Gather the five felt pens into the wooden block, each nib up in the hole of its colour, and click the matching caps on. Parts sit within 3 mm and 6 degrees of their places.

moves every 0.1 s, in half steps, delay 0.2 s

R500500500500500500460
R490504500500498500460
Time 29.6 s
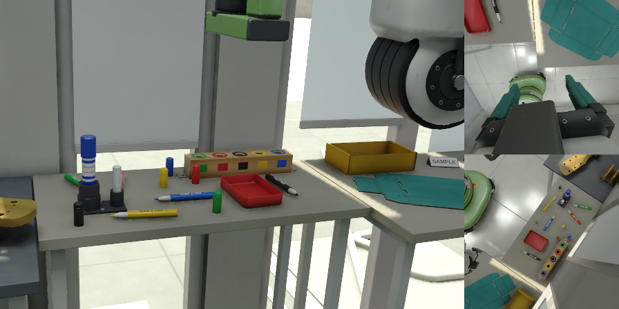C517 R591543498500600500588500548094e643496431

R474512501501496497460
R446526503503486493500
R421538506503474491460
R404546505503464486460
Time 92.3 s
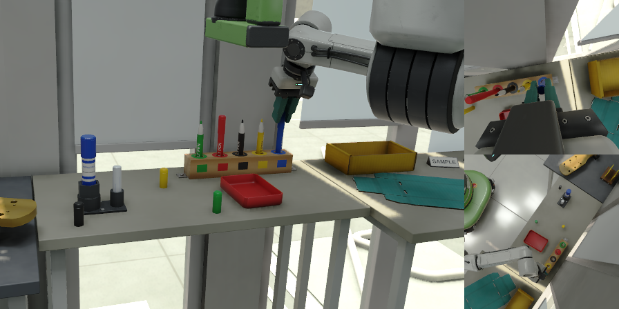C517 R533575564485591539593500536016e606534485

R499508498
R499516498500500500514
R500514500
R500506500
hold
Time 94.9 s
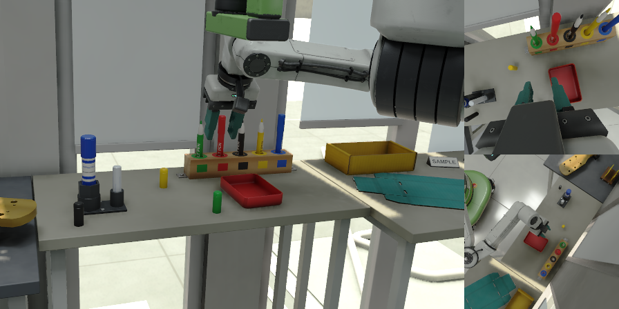C517 R495576515485591539593500536040e591536492

R410518426e394512519
R410520426e393512513
R411518428e391506507
R411518428e389480504
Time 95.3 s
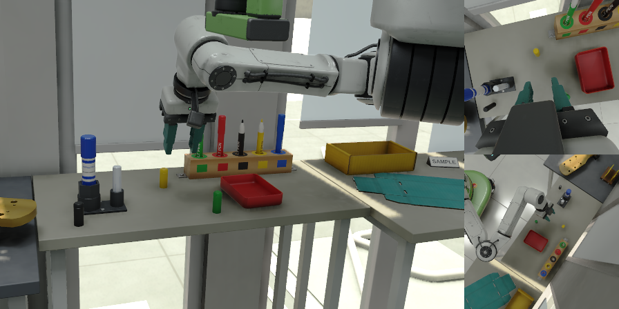C517 R476580500485591539593500536040e571538497

R408518430e387474498
R408518430e384490487
R410520433e390508478
R415520437e399512473
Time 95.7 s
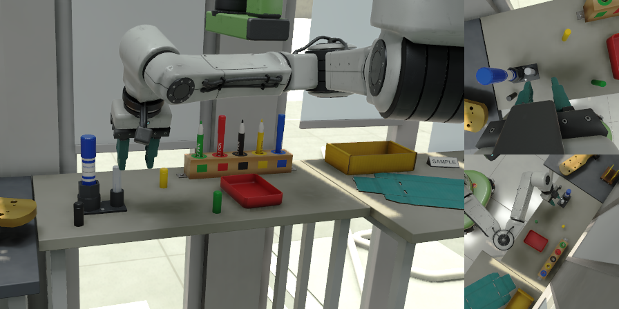C517 R457584485485591539593500536040e547536498

R429522450e417514472
R446526464e442516476
R469526480e467514484
R486522490
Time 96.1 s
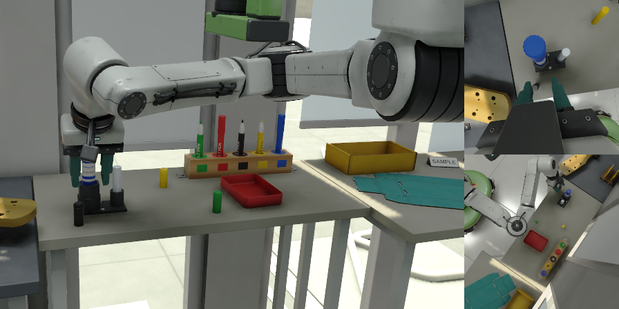C517 R442588474485591539593500536040e526538493

R495512496
hold
hold
hold
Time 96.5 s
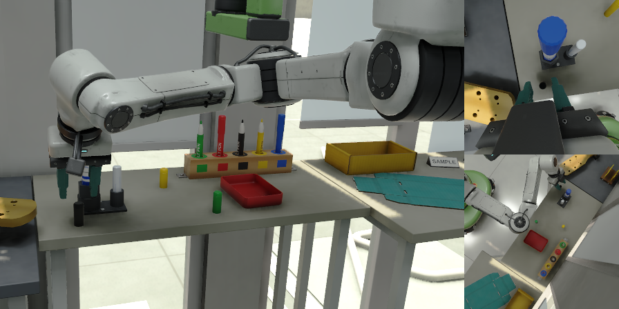C517 R438592472485591539593500536040e521540491

hold
R501516502
R501534502
R501544502500502500500
R502542499500502500460
R502528499500500500500e501510497
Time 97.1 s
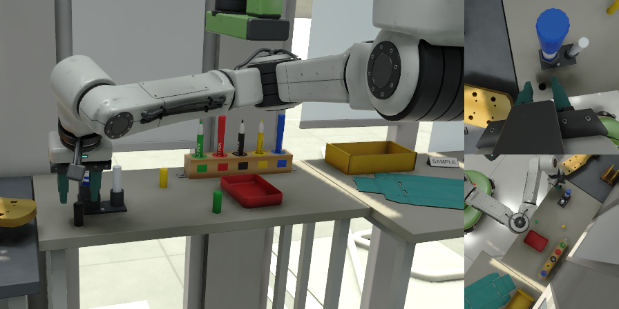C517 R438594472485591539593500536040e522542491

R500514500
hold
hold
hold
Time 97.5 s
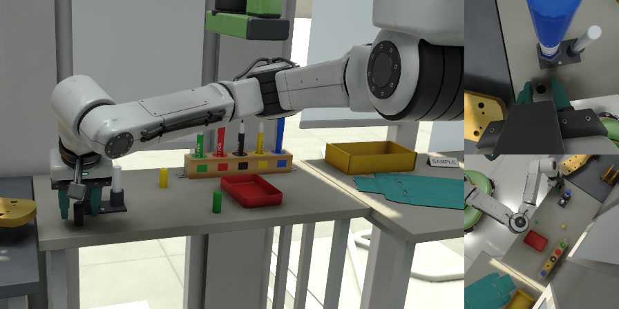C517 R438602472485591539593500536040e522545490

hold
hold
hold
hold
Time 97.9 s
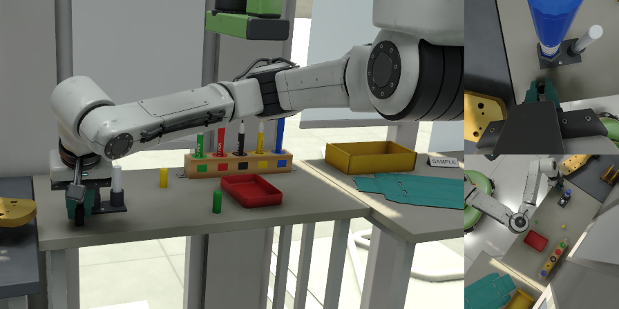C517 R438602472485591539593500536016e522545490

R504484502
R510466508
R529444521
R548430535e551460528
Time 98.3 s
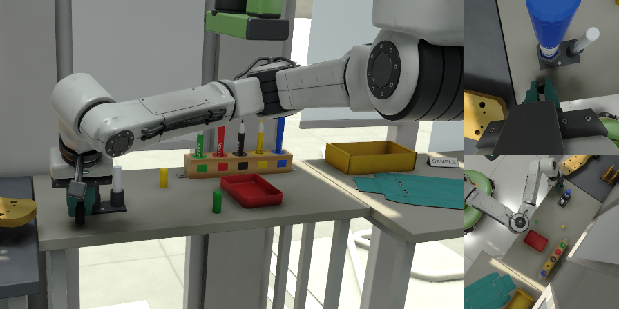C517 R438601472485591539593500536016e522545490

R563424549e572452533
R569428557e578456529
R575434563e590460525
R577438566
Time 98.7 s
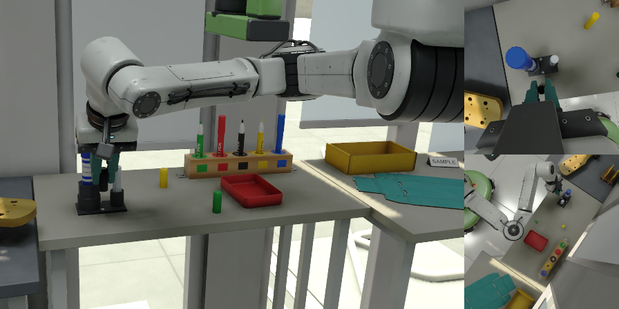C517 R449586480484591539593500536016e532537495

R578446570
R578452575e599476507
R578460578e600474501
R577466580e599480495
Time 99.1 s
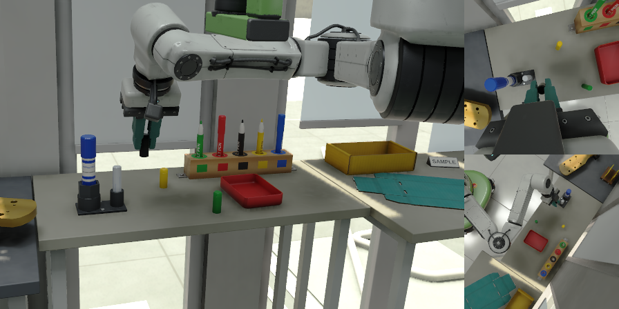C517 R465574494485591539593500536016e552531499

R575474584e592488490
R574478590e589494485
R571484592e576492484
R569490593e568498482
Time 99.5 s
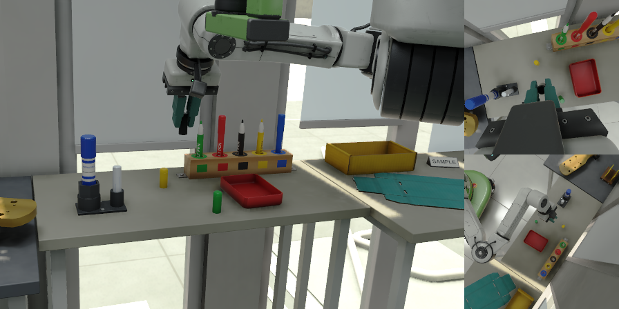C517 R481567511485591539593500536016e572527498

R566492595e556502483
R564490599e547496484
R561496599e537500487
R560500597e533498487
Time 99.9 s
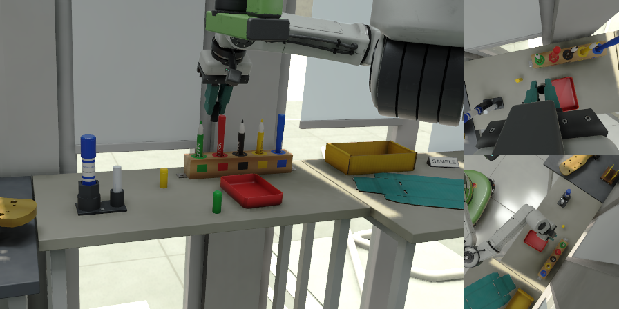C517 R494565528485591539593500536016e587526495

R550504587
R540508572
R525512546
R515514526
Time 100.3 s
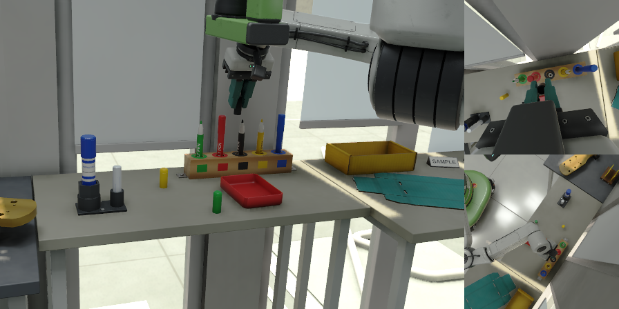C517 R507565550485591539593500536016e593526492

R507510510
hold
hold
hold
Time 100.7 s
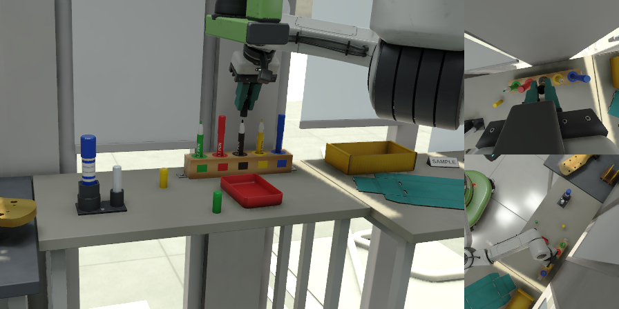C517 R510568555485591539593500536016e594528492

hold
R497510499
R497522499
R497530499
R498530501
R500530500e499514498
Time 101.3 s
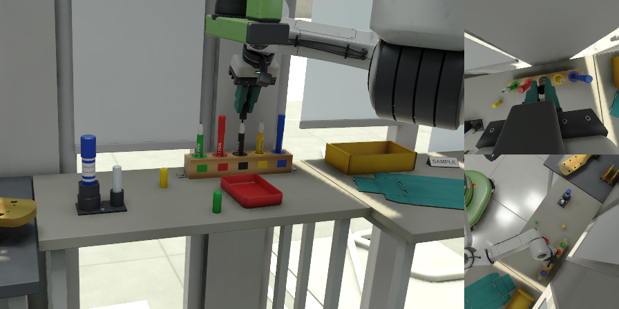C517 R510570555485591539593500536016e593529492

R499528498e499512498
R500526500e499512498
R500526500e501516497
R502520499e503508498
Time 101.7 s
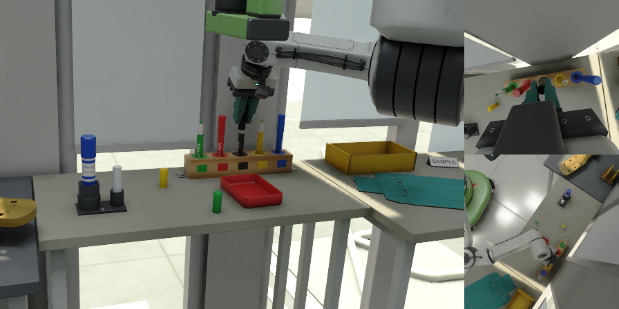C517 R509575555485591539593500536016e593532491

Re502508499
R499506498
R499492498
R500486500
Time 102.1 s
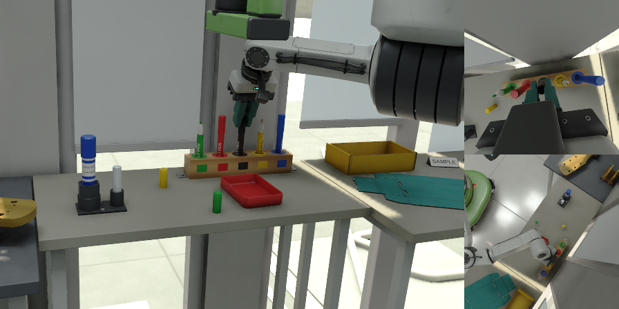C517 R509577555485590540593500536016e594533491

R500482500
hold
hold
hold
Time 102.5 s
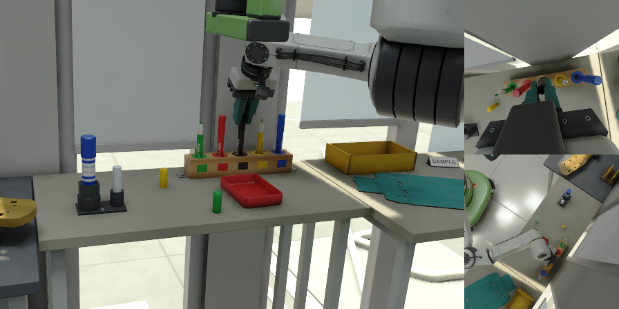C517 R509576555485591539593500536016e593532492

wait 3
R500508500
R500516500500500500514
R500514500
hold
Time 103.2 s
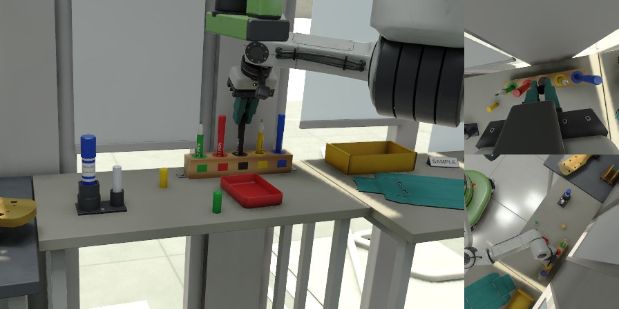C517 R509576555485591539593500536016e593532492

hold
R500500500
hold
hold
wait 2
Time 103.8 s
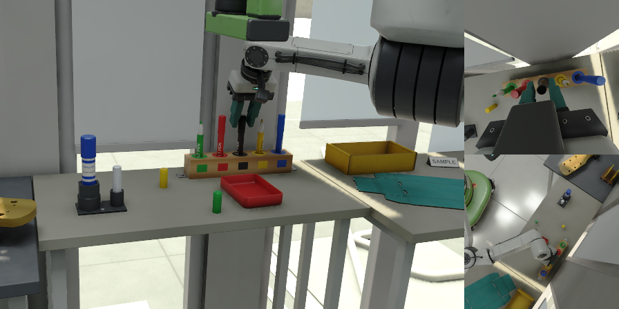C517 R509578555485591539593500536030e593533491

R504490492
R507480478500502500510
R512478450497512499500e522484492
R515486424497524499500
R515502402497534499500
R510518391497538499500
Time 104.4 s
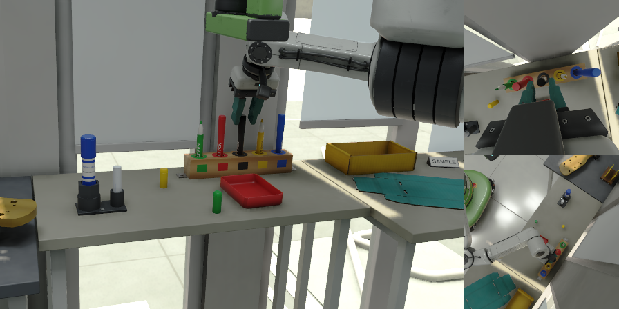C517 R510575552486591539594500534030e596532490

R499528386497540499500e493520500
R488530387497542499500e477516509
R474532389499542498500e457486522
R467534392501540497500e435454533
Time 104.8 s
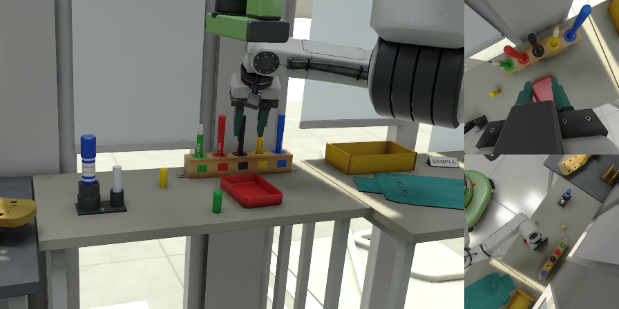C517 R512577529496591540600501507040e598535489

R460532399501538497500e418432537
R458532410502536499500e406434533
R461534430502532499500e411470522
R469534448500524500500e434508514
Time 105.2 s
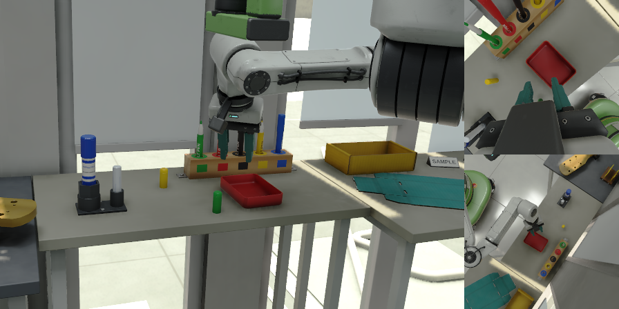C517 R506584507509591540598500479040e586528495

R482528471501516502500
R493524486501510502500
R498510497500506500500
hold
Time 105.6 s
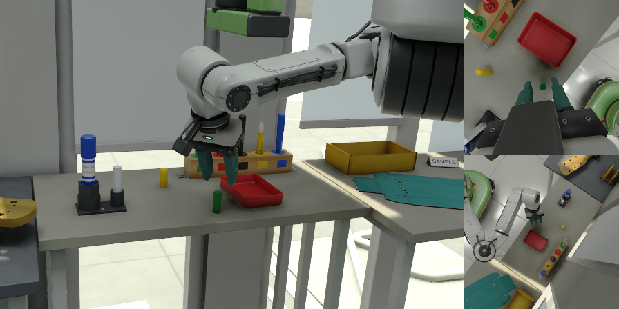C517 R500590496516591539593500462040e571526498

R500500500500500500500
hold
hold
R500516500
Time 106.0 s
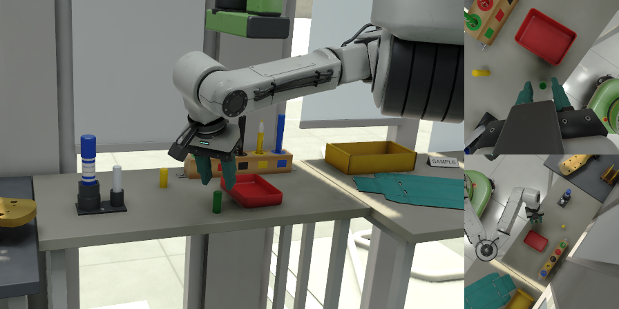C517 R499592495517591538591500459040e570528499

R500534500
R499544498
R499540498500500500460
R500528500
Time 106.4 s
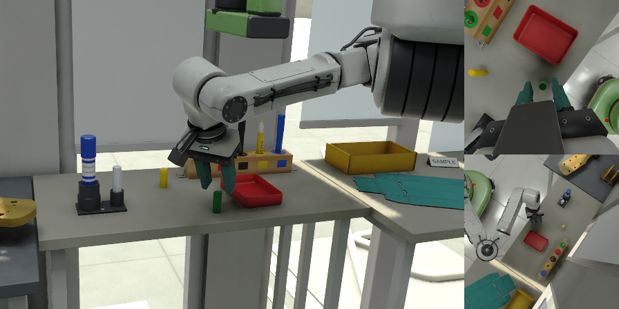C517 R499595495517591539591500459040e570530498

R502514499e498500501
Re498496501
hold
hold
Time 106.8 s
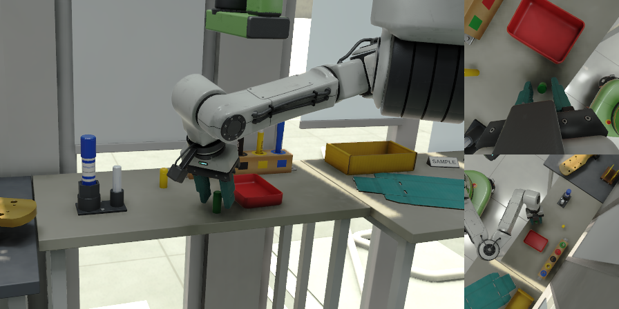C517 R499602495517591539591500459040e569533498

hold
hold
hold
hold
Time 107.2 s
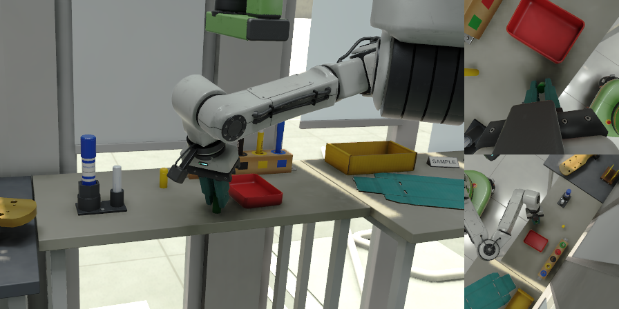C517 R499602495517591539591500459016e569533498

R499482506
R497460514500498500500
R490440538500494500500
R484430565500488500500e511444502
R479428585500486500500e509444503
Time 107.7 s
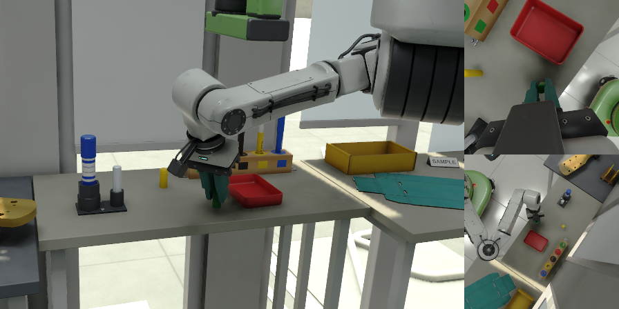C517 R499598496517591539591500460016e570531498

R477432594500486500500e507450500
R476438599500486500500e504460499
R476440599501486502500e499462498
R476440599501486502500e487468499
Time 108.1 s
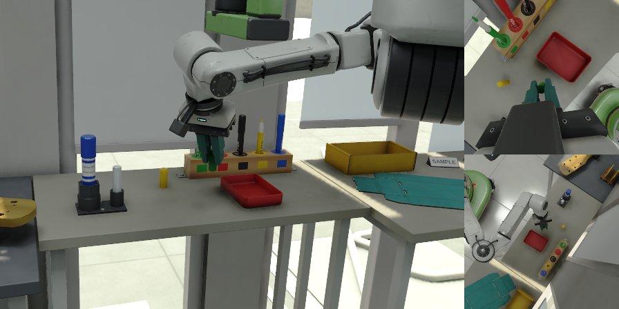C517 R495584512514591540595500468016e572520499

R475440597502486499500e481472501
R476450592502486499500e481478501
R481460581501488502500e477484501
R486480558501492502500e484496501
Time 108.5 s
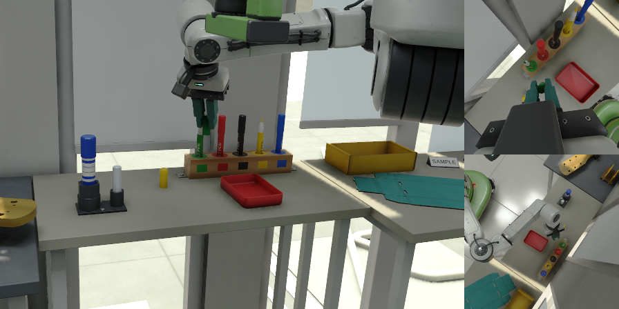C517 R490572533510591541597500477016e569513498

R491500533e491504501
R496508512502498499500
R501502504
hold
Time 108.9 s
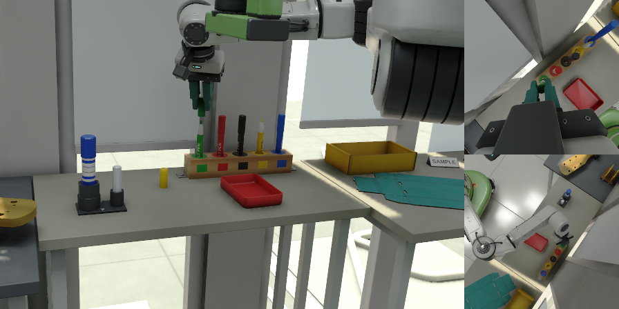C517 R487567546507591541599500484016e566512499

hold
hold
R501512497498498501500
R499524496
R501532497
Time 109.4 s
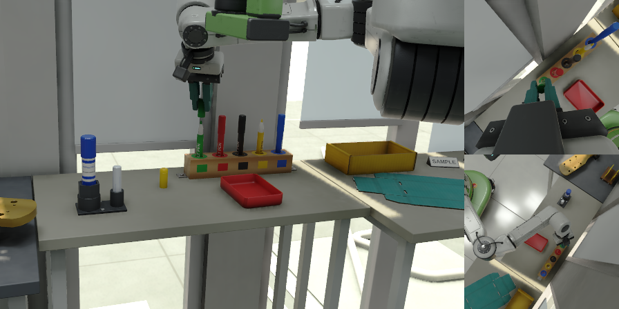C517 R487567546507591542599500484016e566512499

R500532500
R500530500
R500528500e498514501
R499526498e496510501
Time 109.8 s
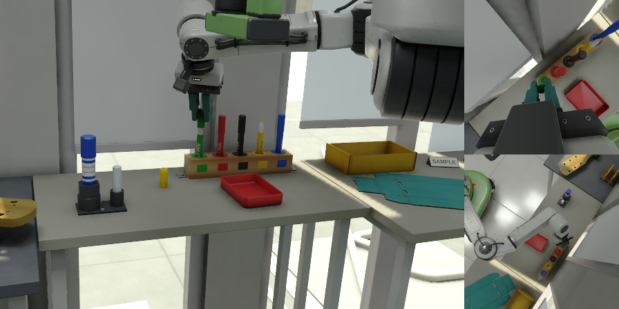C517 R487574546506591541599500485016e566516499

R500526500e496510501
R501522497
hold
R502508499
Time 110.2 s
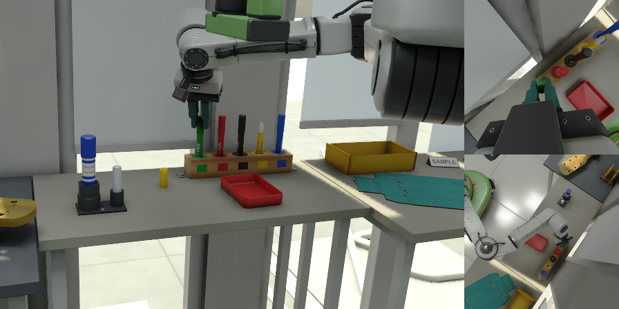C517 R487578546506590542599500485016e566518499

R502494499
R502486499
R500484500
R500490500
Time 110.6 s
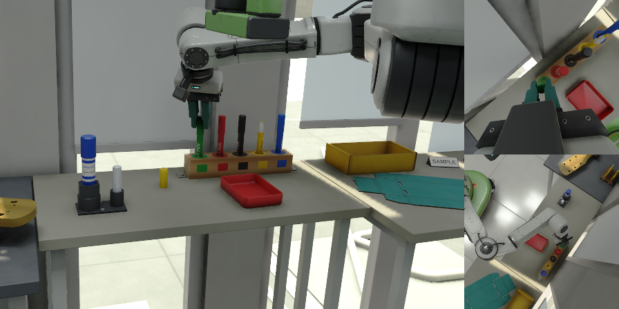C517 R487577546506591541599500485016e566518499

hold
hold
hold
R500508500
R500516500500500500514
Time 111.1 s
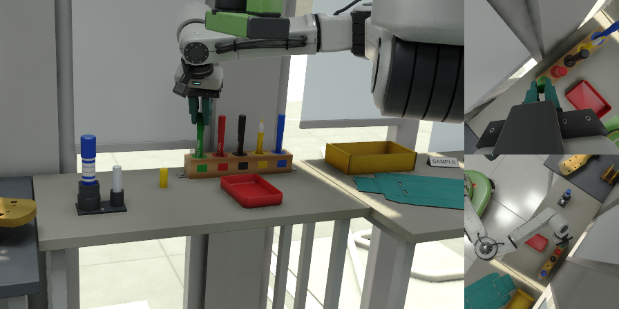C517 R487575546506591541599500485016e566517499

R500514500
R500506500
hold
hold
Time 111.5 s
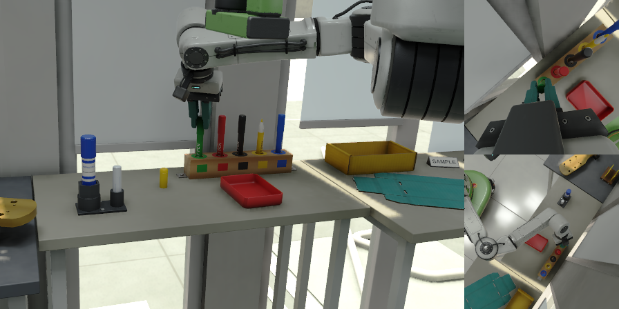C517 R487578546506591541599500485017e566518499

hold
hold
hold
hold
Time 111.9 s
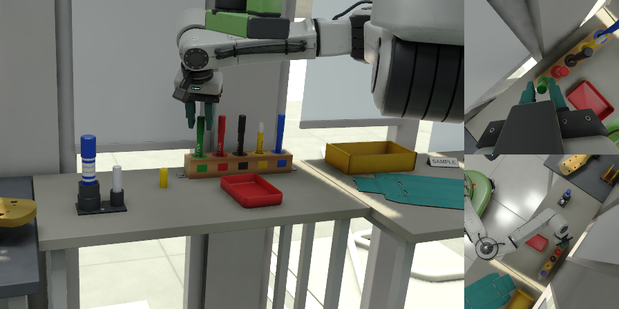C517 R487578546506591541599500485030e566518499

hold
R500486493
R496470483500498500510e506478498
R488452465498486501500e508468497
R476450448498474501500e505466497
R456488436498466501500e497490499
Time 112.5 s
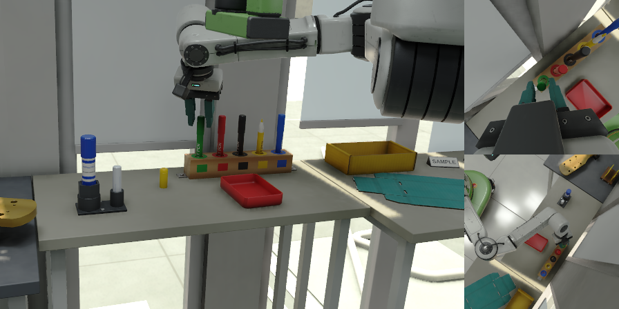C517 R486575545506591541599500485030e566517499

R439538433500462500500
R436570435499460498500
R444576444500462500500
R461574461501468502500e487542502
